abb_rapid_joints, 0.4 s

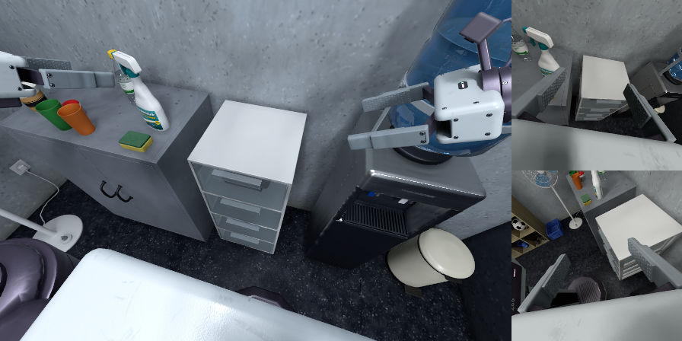R joints 89 55 -46 127 -65 24 -75, 428 -80 1224, 17 81 -57, 97 -23 -4, 104. L joints 85 116 -36 141 -58 14 -52, 370 404 1265, 88 -16 -45, -17 -99 3, 104. Torso joints 737. Camera 123 21 1440, 58 17 -80, 28 -96 0
T_ROB_R: MoveAbsJ [88.6,55.2,-46.2,127.4,-65.3,24.4,-74.7], vmax, fine, tool0;
T_ROB_R: g_MoveTo 104.0;
T_ROB_L: MoveAbsJ [85.0,116.4,-36.2,141.3,-57.6,13.5,-52.1], vmax, fine, tool0;
T_ROB_L: g_MoveTo 104.0;
Set_torso [736.9];

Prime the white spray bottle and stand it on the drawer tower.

T_ROB_R: MoveAbsJ [88.5,55.4,-46.2,127.5,-65.2,24.5,-74.7], vmax, fine, tool0;
T_ROB_L: MoveAbsJ [82.4,109.9,-51.7,140.5,-52.5,-14.8,-51.5], vmax, fine, tool0;
